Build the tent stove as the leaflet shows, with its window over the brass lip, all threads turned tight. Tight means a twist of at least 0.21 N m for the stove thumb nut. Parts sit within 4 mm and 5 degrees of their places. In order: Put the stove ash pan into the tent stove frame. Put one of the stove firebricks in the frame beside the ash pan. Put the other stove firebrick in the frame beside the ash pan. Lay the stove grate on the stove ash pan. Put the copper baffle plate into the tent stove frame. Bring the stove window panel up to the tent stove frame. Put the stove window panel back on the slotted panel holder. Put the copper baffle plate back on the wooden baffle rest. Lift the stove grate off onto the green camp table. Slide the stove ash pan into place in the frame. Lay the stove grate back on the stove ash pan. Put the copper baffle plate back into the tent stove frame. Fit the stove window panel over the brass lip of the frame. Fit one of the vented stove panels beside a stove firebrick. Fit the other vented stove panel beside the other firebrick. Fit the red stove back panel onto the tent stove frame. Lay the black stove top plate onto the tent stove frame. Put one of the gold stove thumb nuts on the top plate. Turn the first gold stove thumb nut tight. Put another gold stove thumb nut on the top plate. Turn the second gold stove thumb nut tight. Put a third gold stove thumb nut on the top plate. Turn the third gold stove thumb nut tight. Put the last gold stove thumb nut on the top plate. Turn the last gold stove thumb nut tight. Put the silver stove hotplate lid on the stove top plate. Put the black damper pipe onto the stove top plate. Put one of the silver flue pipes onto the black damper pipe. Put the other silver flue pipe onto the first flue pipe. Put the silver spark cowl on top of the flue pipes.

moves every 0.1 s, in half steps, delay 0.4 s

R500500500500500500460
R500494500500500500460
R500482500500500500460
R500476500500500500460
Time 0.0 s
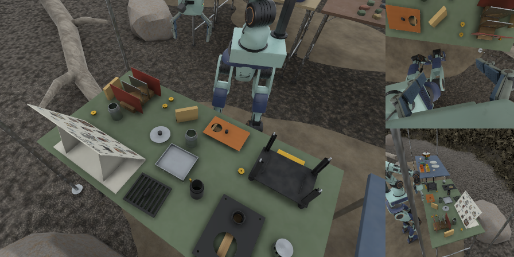C554 R499633475499600500402500518138e558537535

R500478500500500500460
R500486500500500500460
R500494500500500500460
R500500500500500500460
R500500500500500500468
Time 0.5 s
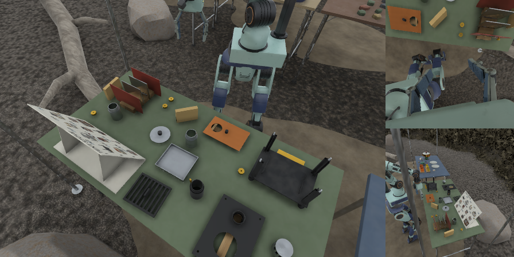C554 R499629475499600500402499519098e559537535

hold
B501500497
B503498487
B508494471
B512490455
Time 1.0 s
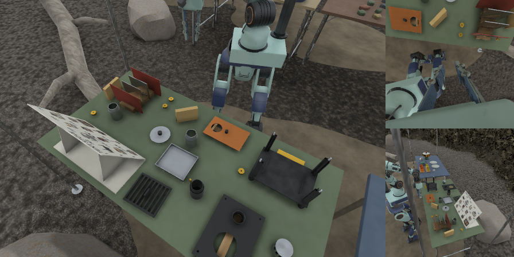C554 R499628475499600500402499519029e559537535

B515488442
B517487435
B518486433
B517486434
B515488440
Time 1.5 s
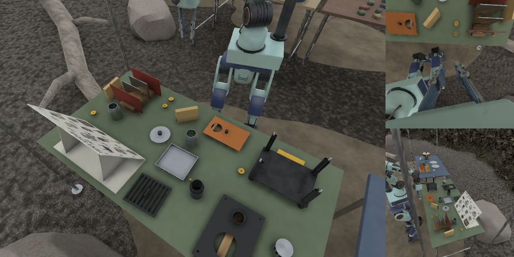C554 R493628480499600500404499528029e559537534

B512491453
B508494468
B503497485
hold
hold
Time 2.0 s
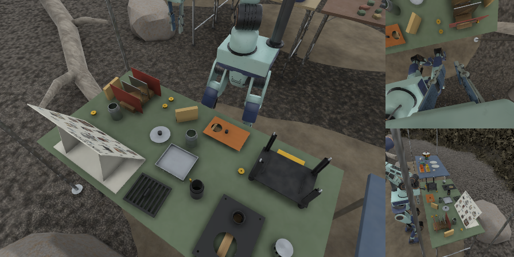C554 R481628494499600500414500550029e558537532

hold
hold
hold
R503510486500504500500
R507520470500508500500
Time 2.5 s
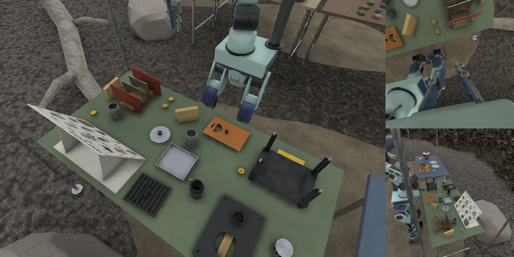C554 R480628497499600500416499554029e558537531

R513526446500510500500
R517530425500514500500
R519536404500520500500
R522540390500526500500
R523542383500532500500e474470398
R520544384498534499500
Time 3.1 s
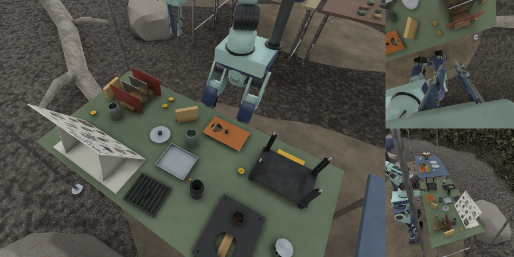C554 R481632490499600500418499558029e557535527

R513538403498530499500
R507530422497524501500
R502524431496522503500e528504357
R502528424497526501500e522518360
R502540402498532499500
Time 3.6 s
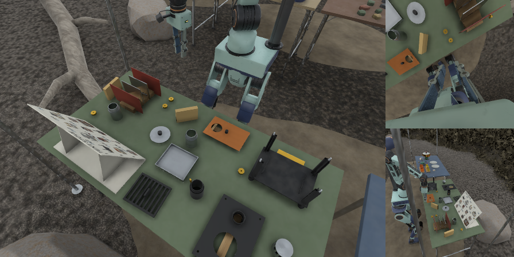C554 R487642461500600501435499576029e551526500

R503548386498538499500
R501550378499542502500
R498548379497542501500
R495548377497542501500
R488546381497540501500e499570402
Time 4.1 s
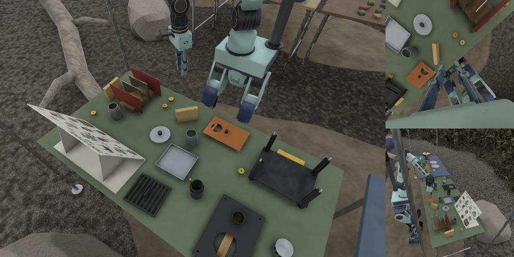C554 R489651439500600501456499590029e556529460

R486546380497540501500
R482548380497540501500
R478548378497540501500
R474548378497538501500
R470548380497534501500
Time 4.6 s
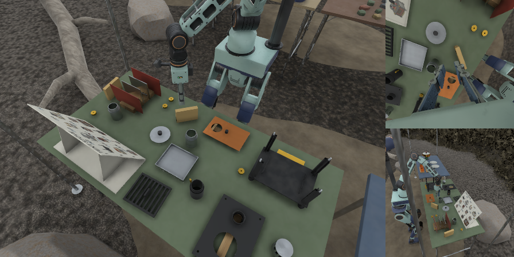C554 R488664406500600501493499600029e557546429

R467548383497532501500e466596448
R465546387497530501500e462598457
R469542396497526501500
R472534411497522501500
R478526430496516503500
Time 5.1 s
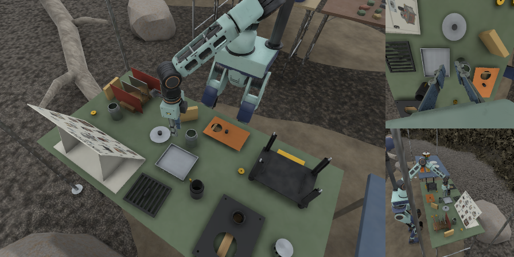C554 R483678374500600501528499596029e552569409

R485516451496508503500
R489506469497504501500
hold
hold
hold
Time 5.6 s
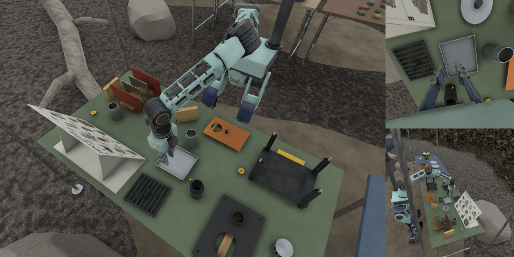C554 R476689349501600501549499587029e540593401

R500498500499500502500
hold
hold
hold
hold
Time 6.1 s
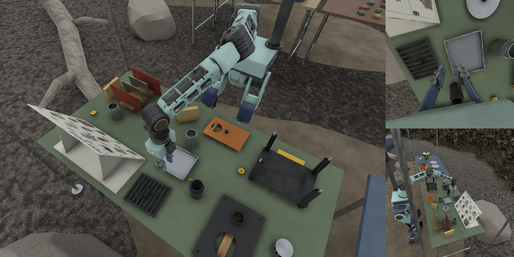C554 R475690345500600500550500586029e537596401

R500500500e489492503
Re479480509
Re471470516
R501500498e468474517
R501500498e468478517
Re467478519
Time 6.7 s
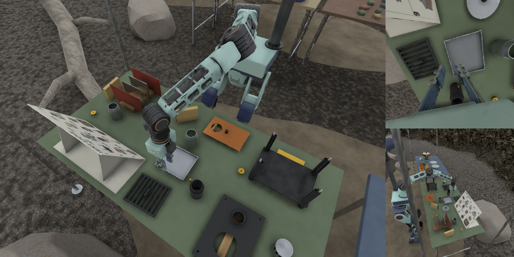C554 R475690345500600500550500586029e537595402

R502500501e467480519
Re467484519
R502500501e468488517
Re465490520
Re465492520
